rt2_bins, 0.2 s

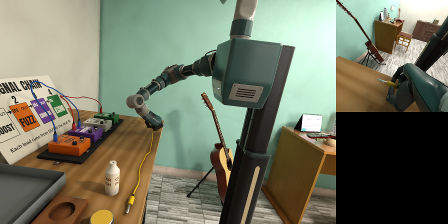R 347 -280 23, 1 -43 -91, -100 2 -2, 1, tips 18 35 106, 19 58 108, 6 45 63, -10 42 57, -22 42 51. Base. Camera 290 716 399, -1 -97 -26, -99 -2 12

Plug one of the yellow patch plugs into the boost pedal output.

0 142 105 148 136 121 122 255 128 128 128 128 128 128 128 128 128 128 128 128 128 128 128 128 128 128
